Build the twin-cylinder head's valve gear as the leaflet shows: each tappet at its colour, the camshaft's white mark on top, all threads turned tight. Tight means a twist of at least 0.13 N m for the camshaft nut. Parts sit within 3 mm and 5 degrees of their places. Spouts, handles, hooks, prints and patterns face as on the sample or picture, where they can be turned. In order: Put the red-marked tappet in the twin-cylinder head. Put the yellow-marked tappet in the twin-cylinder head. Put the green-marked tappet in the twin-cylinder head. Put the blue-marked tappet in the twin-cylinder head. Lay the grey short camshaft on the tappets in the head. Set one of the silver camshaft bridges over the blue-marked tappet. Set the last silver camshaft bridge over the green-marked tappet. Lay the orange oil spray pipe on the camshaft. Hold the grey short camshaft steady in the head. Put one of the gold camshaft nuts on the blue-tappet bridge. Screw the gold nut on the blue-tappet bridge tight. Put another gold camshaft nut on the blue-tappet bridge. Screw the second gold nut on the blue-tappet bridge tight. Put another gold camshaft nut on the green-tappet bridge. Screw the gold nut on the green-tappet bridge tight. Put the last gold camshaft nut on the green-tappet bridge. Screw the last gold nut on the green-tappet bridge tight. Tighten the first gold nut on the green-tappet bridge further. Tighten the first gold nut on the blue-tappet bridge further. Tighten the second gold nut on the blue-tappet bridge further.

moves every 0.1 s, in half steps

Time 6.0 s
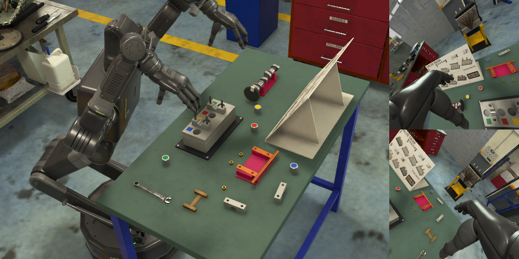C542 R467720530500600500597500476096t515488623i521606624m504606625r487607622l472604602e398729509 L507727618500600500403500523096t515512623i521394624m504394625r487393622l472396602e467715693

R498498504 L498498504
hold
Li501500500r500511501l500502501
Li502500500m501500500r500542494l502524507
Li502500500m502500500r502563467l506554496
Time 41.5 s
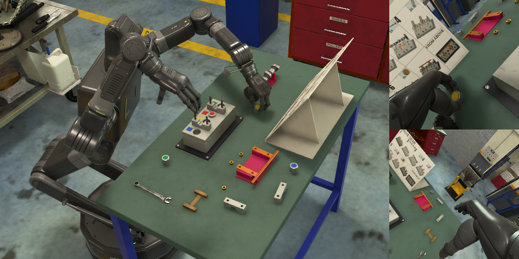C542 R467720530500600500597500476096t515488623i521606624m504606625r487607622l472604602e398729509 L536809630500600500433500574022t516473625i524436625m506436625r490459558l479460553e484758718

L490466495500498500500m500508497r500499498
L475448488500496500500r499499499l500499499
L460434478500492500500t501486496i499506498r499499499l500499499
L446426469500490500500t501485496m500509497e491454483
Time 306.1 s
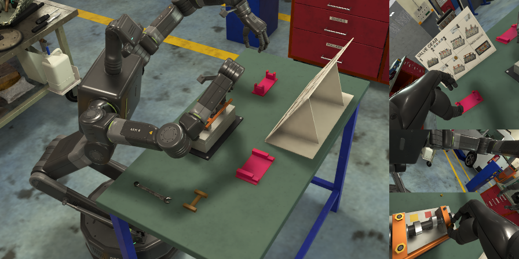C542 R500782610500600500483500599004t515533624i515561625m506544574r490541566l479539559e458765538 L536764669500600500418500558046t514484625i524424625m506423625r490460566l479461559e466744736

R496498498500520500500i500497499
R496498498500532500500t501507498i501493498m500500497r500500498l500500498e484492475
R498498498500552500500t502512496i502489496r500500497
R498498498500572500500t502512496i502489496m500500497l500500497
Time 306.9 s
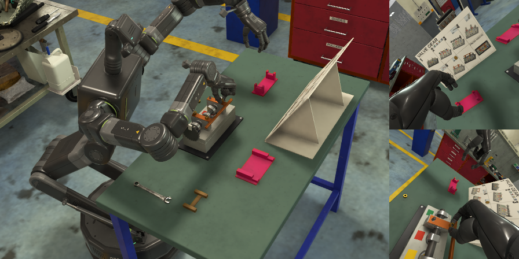C542 R500782610499600499575501566000t514536623i516558625m507544568r491540561l479540555e448755526 L536764669500600500418500558046t514484625i524424625m506423625r490460566l479461559e466744736

R498498500502608500500m500500497l500500498
R496498500500610500500m500500497r500501497l500500498
R496496500500612500500e512430567
R496496500500614500500m500500497r500501498l500501498
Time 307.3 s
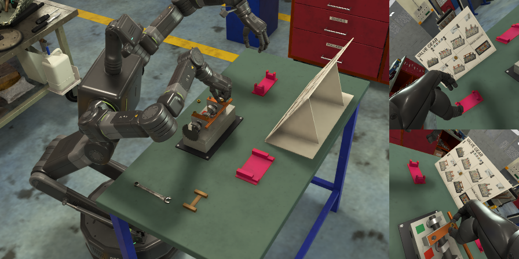C542 R500782610500600501600500491000t514536623i516558625m507544565r490541558l479540552e448742534 L536764669500600500418500558046t514484625i524424625m506423625r490460566l479461559e466744736

R496496500498618500500
R496498500498618500500e517444610
R496498500498616500500t504512497m500501499r500501499e496428618
R496496500500618500500e491438624
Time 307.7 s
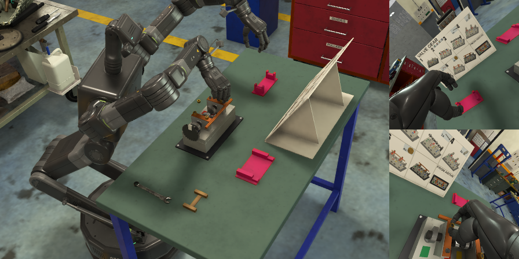C542 R500782610500600500559500420001t514535624i516557625m507545563r490542556l478541551e450729556 L536764669500600500418500558046t514484625i524424625m506423625r490460566l479461559e466744736

R498496500500618500500e520500598
R498498500500618500500e524520588
R498500498500608502500e506502591
R496498500500590500500e488484589
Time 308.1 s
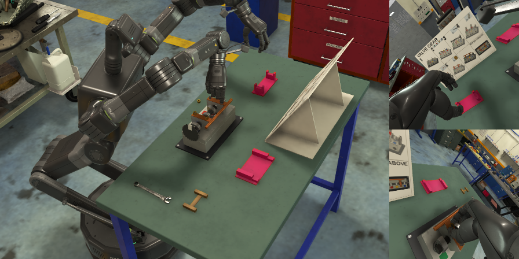C542 R500782610500600500482500402001t515535624i516557625m507545563r490542556l478541551e452727576 L536764669500600500418500558046t514484625i524424625m506423625r490460566l479461559e466744736

R496496500500562498500e490490565
R498498498500530500500
R498498498
R498498498502500500500
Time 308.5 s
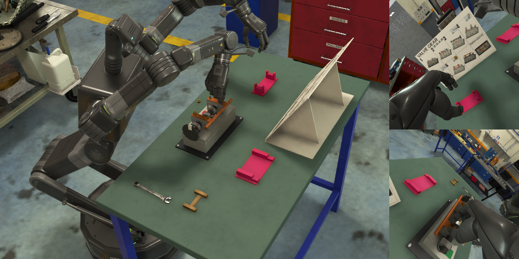C542 R500782610500600499462499407001t515535624i516558625m507545563r490542556l478541551e450726584 L536764669500600500418500558046t514484625i524424625m506423625r490460566l479461559e466744736

hold
hold
R498496498500486500500t502506498i501495498
R498496498500466500500t500501500i500499500e502498480
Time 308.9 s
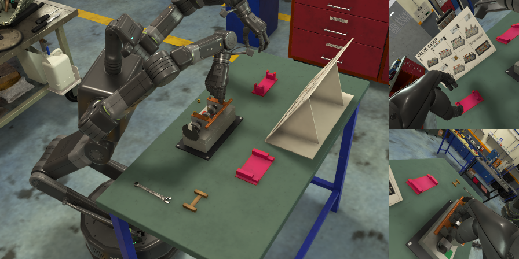C542 R500782610500600500469500405001t515535624i516558625m507545563r490542556l478541551e450725583 L536764669500600500418500558046t514484625i524424625m506423625r490460566l479461559e466744736

R496498498500438500500t500499500i500501500e509506447
R496498498500412500500t500498500i500501500e519524417
R498498498502396500500t500498500i500502500
R500498498502388498500t500498500i500502500e479486420
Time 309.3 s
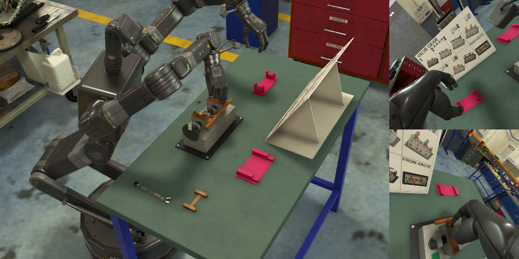C542 R500782610500600501534501406006t516532624i516561625m507545563r490542556l478541551e452727568 L536764669500600500418500558046t514484625i524424625m506423625r490460566l479461559e466744736

R498496498500386498500
R496496500500384500500
R496498500500386500500t500499500m500500502r500499502l500499502
R498500498500388500500i499501500m500499507r500498506l500498505
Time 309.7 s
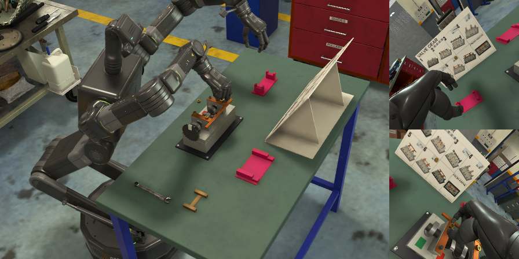C542 R500781610500600500593500463007t516531624i516562625m507545564r490541557l478541552e446728548 L536764669500600500418500558046t514484625i524424625m506423625r490460566l479461559e466744736

R498500498500386500500t499499500i499502500m500499505l500499504
R498500498502386502500m499499507e486564410
R498498498502392500500m499500505r500500502l500500502
R498498498502398500500t500499500m500500505r500500502
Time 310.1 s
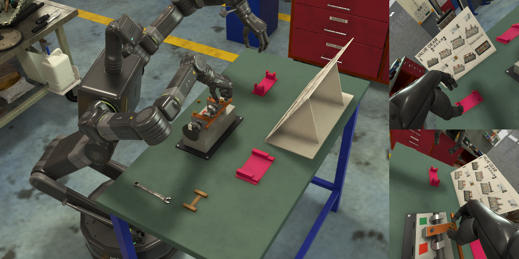C542 R500781610500600500591500542008t515530624i515564625m506544572r490540563l478540556e444740530 L536764669500600500418500558046t514484625i524424625m506423625r490460566l479461559e466744736

R498500498500398500500r500500502
R500500500500400500500m500500502r500500502l501500502e535598493
R500498500500398500500r500500502e547600516
R498500498500394502500
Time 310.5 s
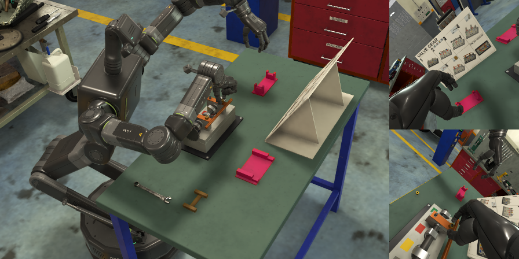C542 R500781610500600500539500592009t515530624i515564625m506544574r490540565l479540558e450759527 L536764669500600500418500558046t514484625i524424625m506423625r490460566l479461559e466744736

R498500500500396500500l500500501
R496498500502408500500l500499501
R496498500502430500500
R496498500500462498500
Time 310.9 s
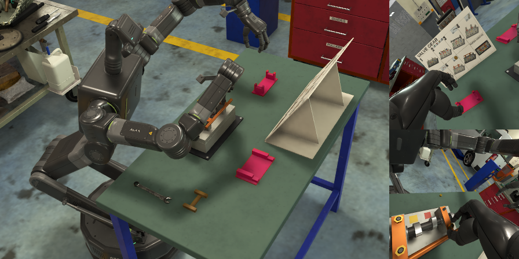C542 R500782610499600501481499598009t515530624i515564625m506544574r490540566l479539559e458765537 L536764669500600500418500558046t514484625i524424625m506423625r490460566l479461559e466744736

hold
hold
hold
R498498498500502500500t500504500i500496500
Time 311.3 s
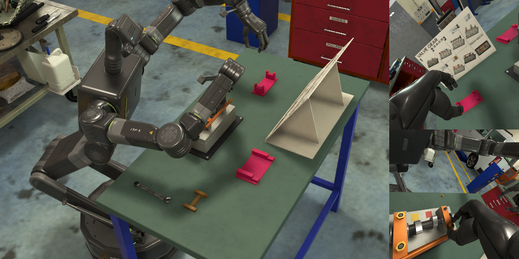C542 R500782610500600500479500598009t515530624i515564625m506544574r490540566l479539560e458765539 L536764669500600500418500558046t514484625i524424625m506423625r490460566l479461559e466744736

R500498498500504500500t500505500
R498498498500508500500i500496500
R498498498500512500500i500497499
R496498498500520500500t501507498i501493498m500500498r500500499l500501498e491492485
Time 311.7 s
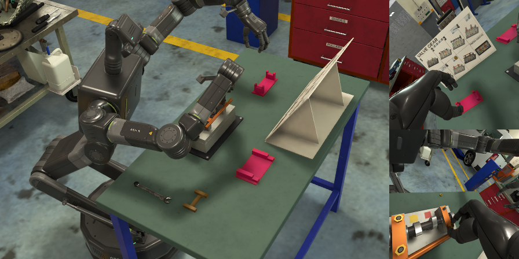C542 R500782610500600500486500599003t515533625i516560625m506544574r490540566l479539559e458765538 L536764669500600500418500558046t514484625i524424625m506423625r490460566l479461559e466744736

R498498498500532500500t501513496i502488496m500500497r500500497l501500497
R496498498500552500500t502511496i502490497m500500497l501501497
R496498498500572500500t502512496i502489496m500500497r500500497l501501497
R496498498500590498500m500500497r500500497e464466457
